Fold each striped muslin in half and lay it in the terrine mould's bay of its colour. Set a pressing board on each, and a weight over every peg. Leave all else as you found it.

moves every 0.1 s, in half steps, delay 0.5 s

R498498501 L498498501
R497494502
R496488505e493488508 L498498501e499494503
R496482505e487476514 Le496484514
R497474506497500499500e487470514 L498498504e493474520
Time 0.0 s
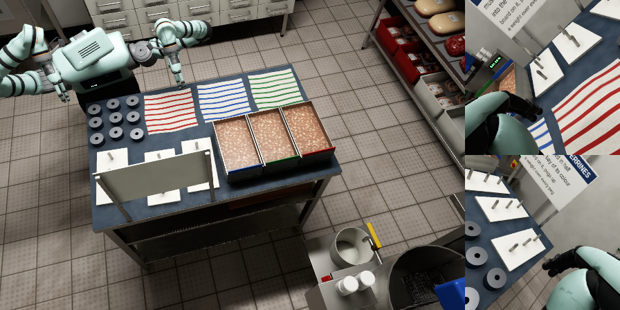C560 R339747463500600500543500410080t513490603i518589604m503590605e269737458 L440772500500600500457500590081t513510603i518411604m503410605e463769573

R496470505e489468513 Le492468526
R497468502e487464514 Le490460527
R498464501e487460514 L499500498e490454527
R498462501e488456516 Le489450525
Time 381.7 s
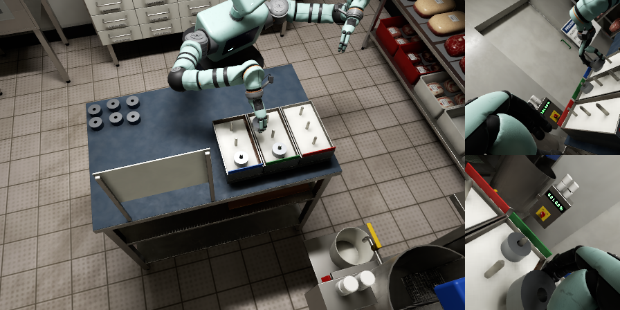C560 R528767440500600501528501404048t513509605i518569605m503569605e449744475 L608740512487590459529543585024t512479605i518443605m504443605e628764598

R564496514499480498500
R560496512499482498500
R554498510499486498500
R547498510497488499500
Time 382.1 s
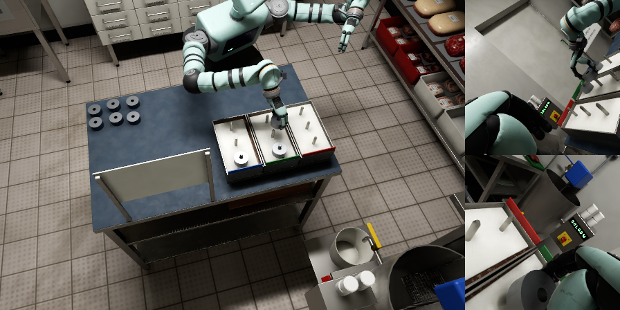C560 R546767443500600501549501413048t513509605i518569605m503569605e463746474 L608740512487590459529543585024t512479605i518443605m504443605e628764598

R542498508497490499500
R536498507499492498500
R527498507500494500500
R520496507500496500500
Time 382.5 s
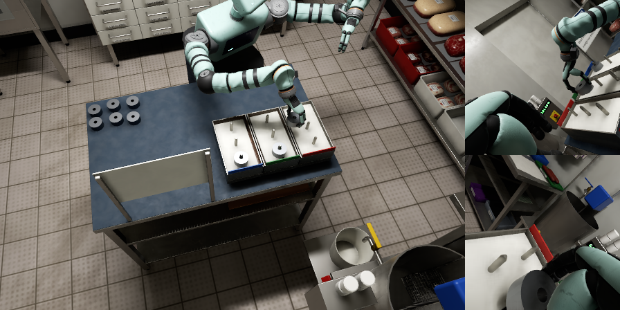C560 R561768446500600501562501422048t513509605i518569605m503569605e477748476 L608740512487590459529544585024t512479605i518443605m504443605e628764598

R512494505499496498500
R506494503
hold
hold
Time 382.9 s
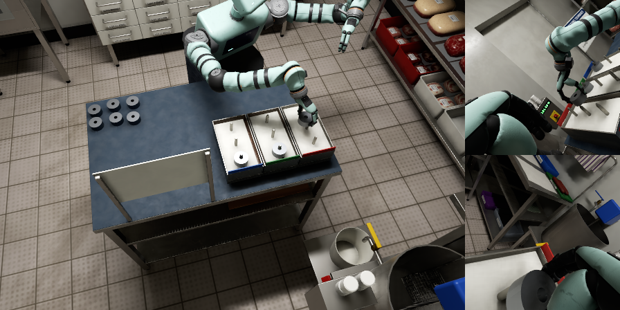C560 R573769448500600500569500427048t513509605i518569605m503569605e488749480 L608740512487590459528544585024t512479605i518443605m504443605e628764598

hold
hold
hold
R493494504
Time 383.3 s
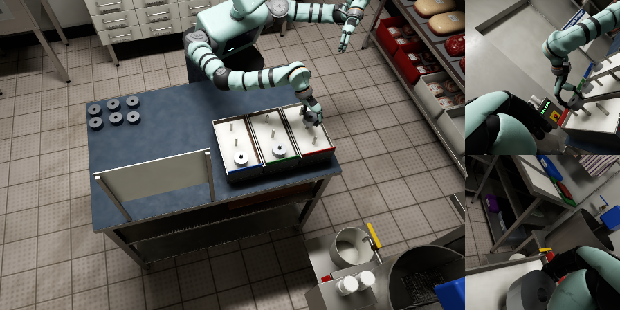C560 R576769448500600500570500429048t513509605i518569605m503569605e491749481 L608740512487590458529544585024t512479605i518443605m504443605e628764598

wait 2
R494492501
R495494503
R495496503
R496500500498500501500
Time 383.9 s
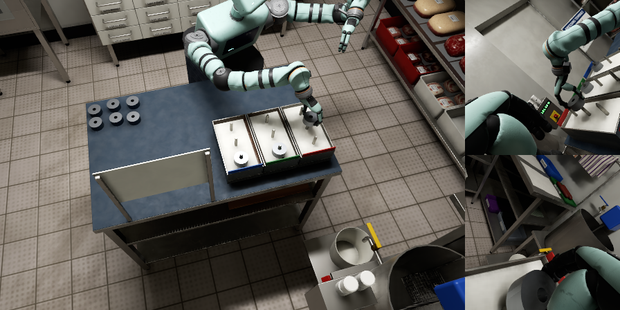C560 R576769448500600500570500429048t513509605i518569605m503569605e490749481 L608740512487590459529544585024t512479605i518443605m504443605e628764598

R496502500
R495502503
R495502503
R497504502
R497504502
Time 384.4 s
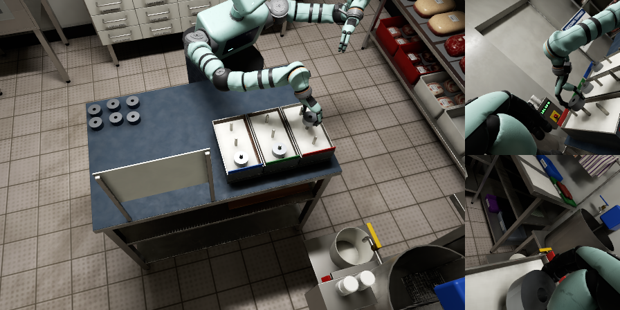C560 R576770448499600499570500429048t513509605i518569605m503569605e490750480 L608740512487590458529544585024t512479605i518443605m504443605e628764598

R495504503
R495504503
R497504502
R497504502
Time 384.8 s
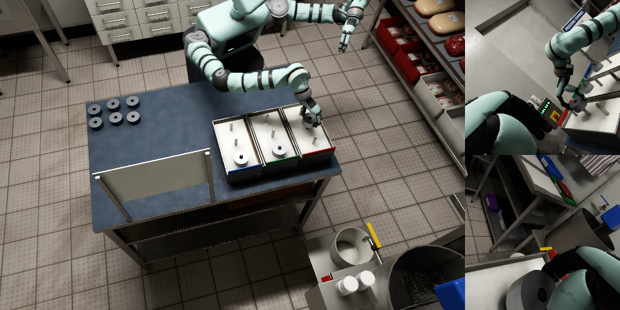C560 R576772448499600499570500429048t513509605i518569605m503569605e489751480 L608740512487590458529544585024t512479605i518443605m504443605e628764598

R497504502
R495502503
R495502503
R497504502
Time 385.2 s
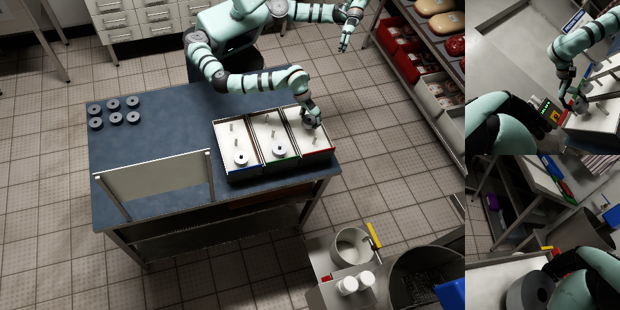C560 R576774448499600499570500429048t513509605i518569605m503569605e489752479 L608740512487590459529544585024t512479605i518443605m504443605e628764598

R497504502
R497504502
R497502502
R495502503
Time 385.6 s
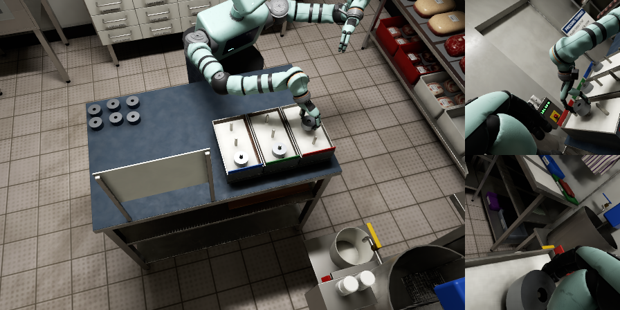C560 R576777448499600499570500429048t513509605i518569605m503569605e488753479 L608740512487590459529544585024t512479605i518443605m504443605e628764598

R495504503
R497504502t500531492i499480497m502487497
R497504502
R497504502
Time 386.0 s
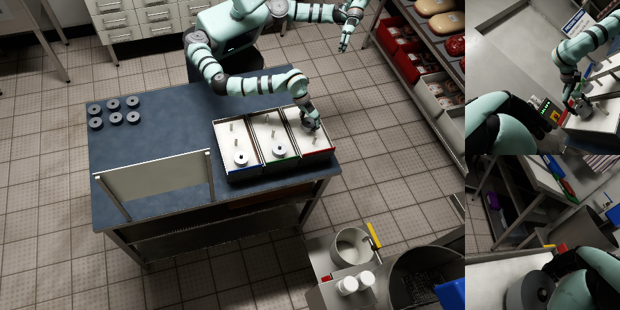C560 R576779448499600499570500429048t513509605i518569605m503569605e488755479 L608740512487590459529544585024t512479605i518443605m504443605e628764598

R497504502
R495502503
R495500503t503532493
R496500500
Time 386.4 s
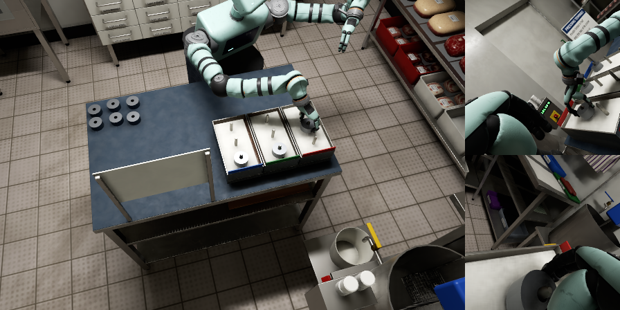C560 R576781448499600499570500429048t512509605i518569605m504569605e488756478 L608740512487590458529544585024t512479605i518443605m504443605e628764598

hold
R497494502
hold
Rt504532493
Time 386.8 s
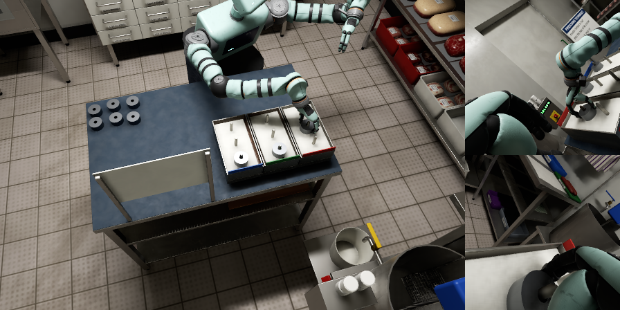C560 R576783448499600499570500429048t511509604i518569605m504569605e487757478 L608740512487590458529544585024t512479605i518443605m504443605e628764598

hold
hold
hold
R497496502
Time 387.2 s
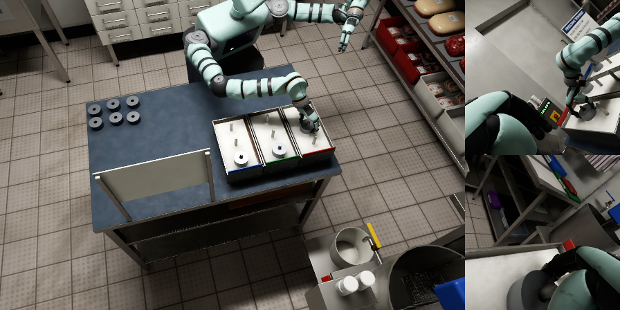C560 R576783448499600499570500429048t511508604i518569605m504569605e487757478 L608740512487590458528544585024t512479605i518443605m504443605e628764598

R497500502t503525496i499485498m500490498
Rt501508500i500495500m500497500
Rt500499500i500501500m500501500
Rt500499500i500501500m500501500
Rt500499500i500502500m500502500
Rt500498500i500502500m500502500
Rt500494500i500505500m500506500
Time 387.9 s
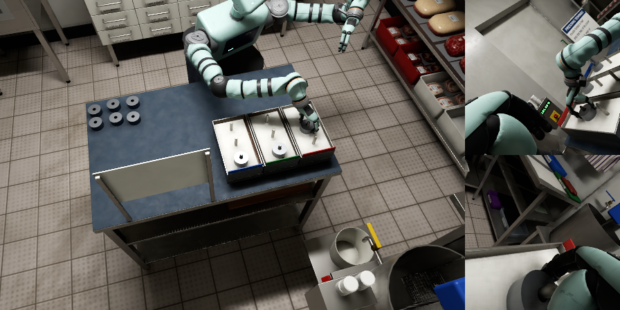C560 R576783448499600499570500429049t512507605i518570606m504569605e487757478 L608740512487590458529544585024t512479605i518443605m504443605e628764598

Rt501494500i500506500m500506500
Rt501497500i500503500m500504500
Rt501500500m500501500
hold
Rt500501500
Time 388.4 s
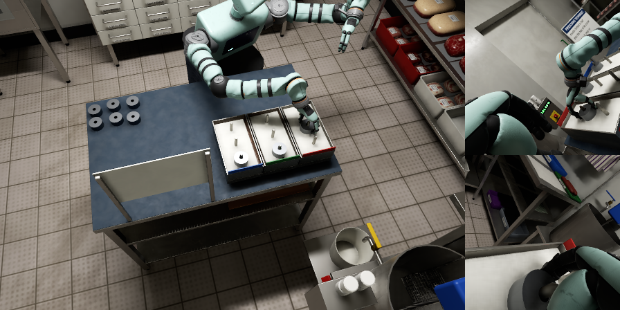C560 R576784448499600499570500429054t512505605i518572606m504572605e487757478 L608740512487590459529544585024t512479605i518443605m504443605e628764598

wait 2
R496492500
R496486500
R497478502
R497470502
R497462502
R497458502
